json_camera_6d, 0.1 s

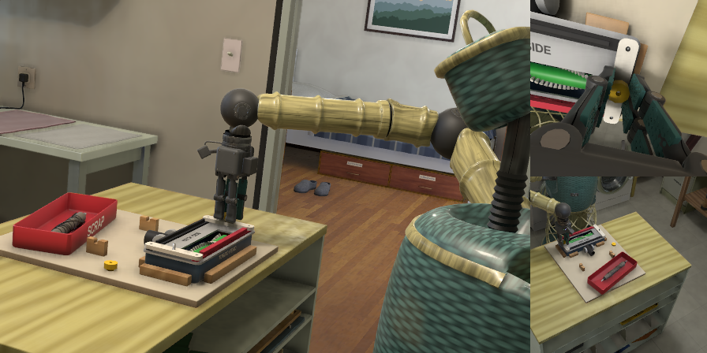R -80 77 1825, -12 97 21, 44 -14 89, 21. Camera 575, 11 -97 -22
{"arm": {"position": [-0.080, 0.077, 1.825], "rotation": [-0.892, -0.195, 0.407, 0.436, -0.139, 0.889], "gripper": 0.021}}

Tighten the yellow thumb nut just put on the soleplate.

{"arm": {"position": [-0.080, 0.077, 1.826], "rotation": [-0.611, -0.234, 0.756, 0.784, -0.045, 0.619], "gripper": 0.000}}
